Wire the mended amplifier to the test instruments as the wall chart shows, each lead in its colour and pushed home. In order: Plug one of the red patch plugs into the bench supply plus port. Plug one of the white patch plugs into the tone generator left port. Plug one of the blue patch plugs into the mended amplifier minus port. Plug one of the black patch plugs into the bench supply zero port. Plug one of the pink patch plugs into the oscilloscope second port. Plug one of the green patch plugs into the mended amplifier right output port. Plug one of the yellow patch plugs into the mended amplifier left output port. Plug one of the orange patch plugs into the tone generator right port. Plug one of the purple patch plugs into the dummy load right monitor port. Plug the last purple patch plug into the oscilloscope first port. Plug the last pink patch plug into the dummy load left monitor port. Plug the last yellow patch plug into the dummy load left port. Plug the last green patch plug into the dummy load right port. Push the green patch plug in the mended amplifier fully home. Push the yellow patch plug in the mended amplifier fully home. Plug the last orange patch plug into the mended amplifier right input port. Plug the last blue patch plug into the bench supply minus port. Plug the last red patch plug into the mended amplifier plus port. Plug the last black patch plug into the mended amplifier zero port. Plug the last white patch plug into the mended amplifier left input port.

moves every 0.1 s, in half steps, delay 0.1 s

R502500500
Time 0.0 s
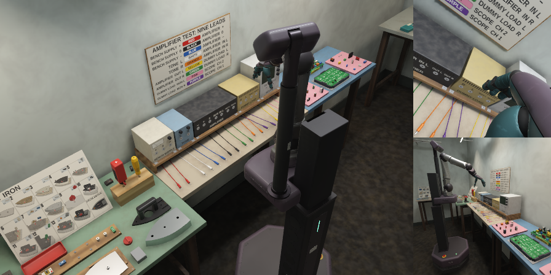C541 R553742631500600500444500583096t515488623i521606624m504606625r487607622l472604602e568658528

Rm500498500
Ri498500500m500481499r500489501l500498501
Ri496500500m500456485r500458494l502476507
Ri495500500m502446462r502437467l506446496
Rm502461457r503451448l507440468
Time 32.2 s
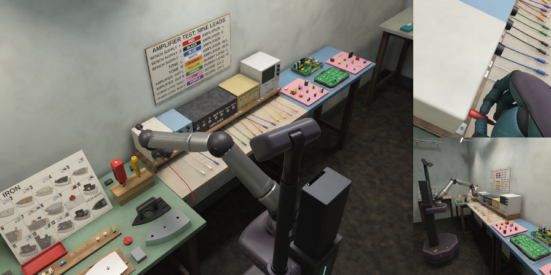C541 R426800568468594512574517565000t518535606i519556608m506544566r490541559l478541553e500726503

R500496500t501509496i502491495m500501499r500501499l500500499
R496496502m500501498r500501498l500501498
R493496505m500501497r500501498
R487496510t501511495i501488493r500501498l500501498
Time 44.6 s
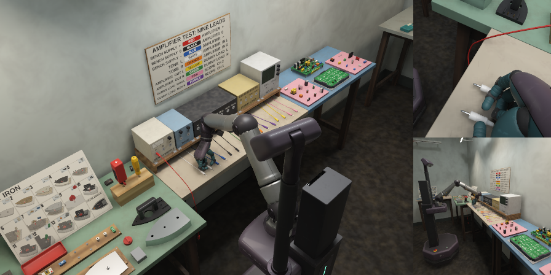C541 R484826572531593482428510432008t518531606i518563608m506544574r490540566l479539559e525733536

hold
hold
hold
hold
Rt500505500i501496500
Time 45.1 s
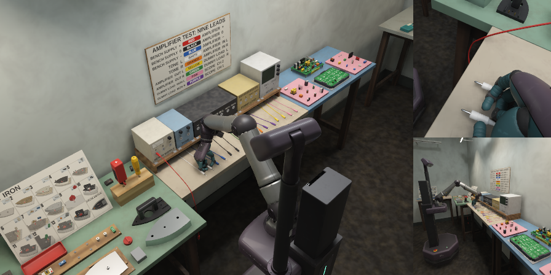C541 R484827572531593482428510432008t518531606i518563607m506544574r490540566l479539559e524734536

hold
Ri501495500
Ri500496500
Rt500501500i500496500
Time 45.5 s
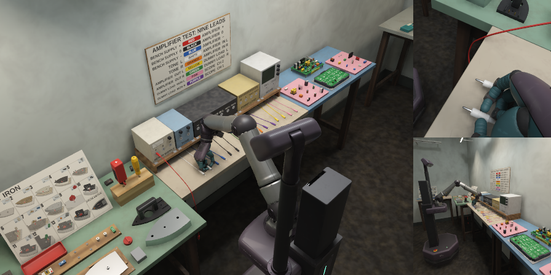C541 R484827572531593482428510432001t518535606i519558607m506544574r490540566l479539559e524734536

Rt500498500i499500500
Rt500500499i500499499m500500499r500500499l500500499
Rt501504497i501497498m500500497r500500497l500500497
Ri501495497
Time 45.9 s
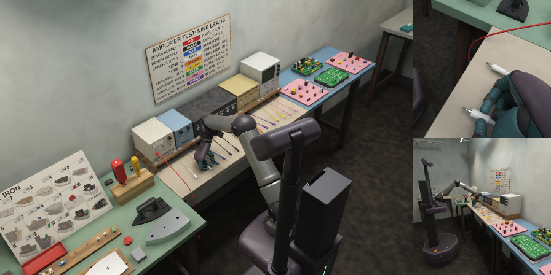C541 R484827572531593482428511432000t518535606i519557607m506544573r490540565l479539558e524734536

Rt500505498i501494498m500500497r500500497l501500497
Rt500504499i501495498m500500497r500500497
Rt500502500i500497499m500500497r500500497l501501498
Rt500501500i500498499m500500497r500500497l500500498
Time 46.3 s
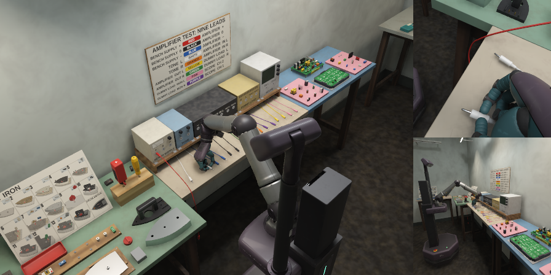C541 R484827572531593482428510432000t518535606i519556607m507544569r491540561l479540555e524734536

Rm500500497r499501498l500501498
hold
R500496498r500502500l500501500
R497478494
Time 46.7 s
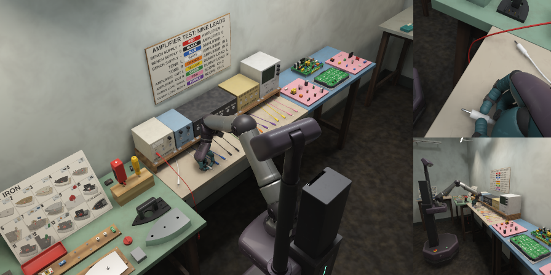C541 R484827572531593482428510432000t518535606i519556607m507544566r490541559l479541553e524734536

R488456487500500502500
R475434475
R461420461501500504500
R444412445499500506500
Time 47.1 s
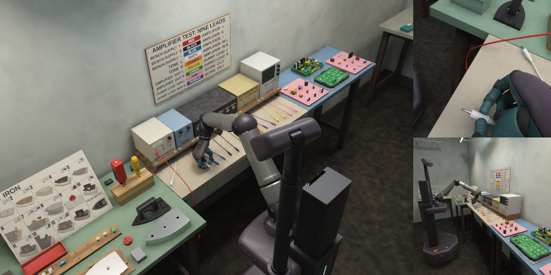C541 R481821570530594482427510432000t518535606i519556607m507544566r490542559l479541553e524731534

R431406432499500506500
R428400429499502506500
R432394428499506506500
R445386433501514506500
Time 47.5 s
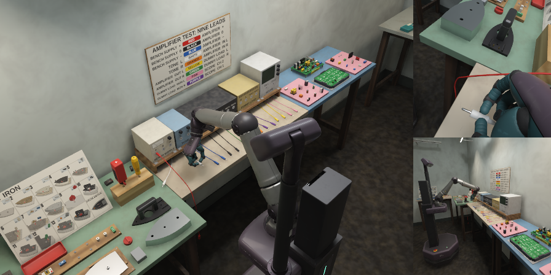C541 R470804558527595481427507432000t518535606i519556607m507544566r490542559l479541553e524722525

R460378439501520506500
R475370447502530504500
R488364453504536503500
R495364458504542501500
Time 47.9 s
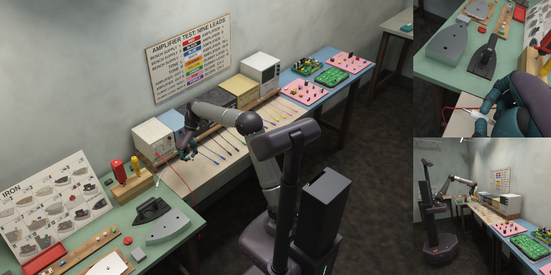C541 R464787550522595480419506441000t518535606i519556607m507544566r490542559l479541553e527716517

R499370462504546501500
R497380464504548501500
R498390466504550499500
R494398467504552499500
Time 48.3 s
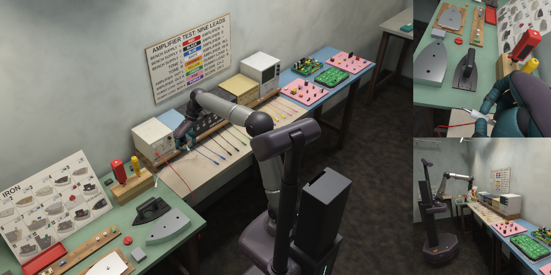C541 R463768544517596477408507463000t518535606i519556607m507544566r490542559l479541553e535707505

R492402469504552499500
R492406469504552501500
R492406469504552501500
R492408469504552501500
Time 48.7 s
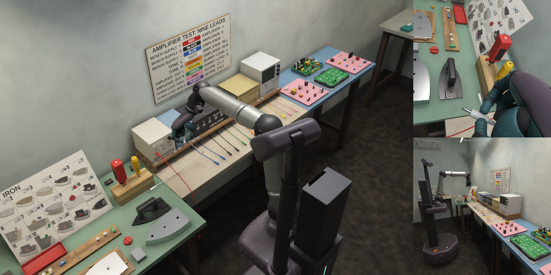C541 R461752539510596476401508490000t518535606i519556607m507544566r490542559l479541553e541702494

R492406469504554501500
R492408467504554501500
R492406467504554501500
R496402466504552501500
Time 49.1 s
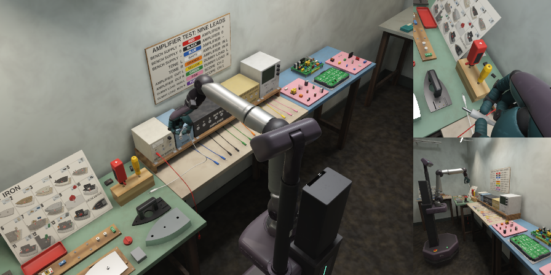C541 R459736534502597476403508523000t518535606i519556607m507544566r490542559l479541553e548699483

R499398464502552502500t500503499i501497498m500500501
R509390462500552502500i501496498
R517382459496552502500t500504499m500501499r499500499l500500499
R527372458494552503500i500495498m500501498r499501498
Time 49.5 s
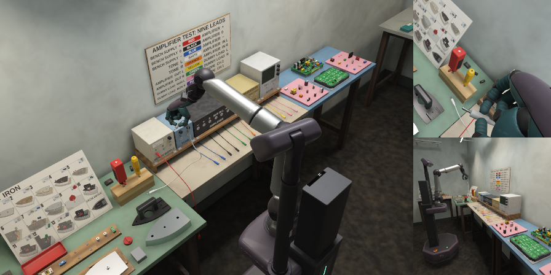C541 R459722529496597477411507546000t518535606i519556607m507544566r490542559l479541553e552699479

R533366457493552505500t501505498i501494497m500501497r500501498l500501498
R537364457493552505500r500501498
R539368457491552505500
R536394465491552505500t500506497
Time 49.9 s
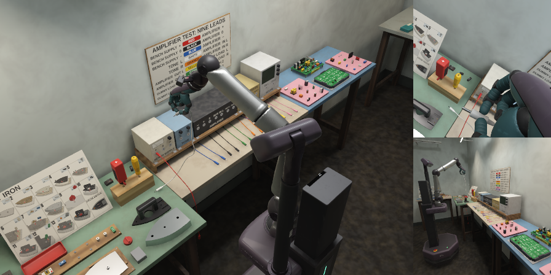C541 R463702523487596476427507568000t518535606i519555608m507545563r490543557l478542551e554699476

R535430475490552503500r500500499
R529484494488552502500
R527532509488552500500
R523576523488552498500t500504498i500496497
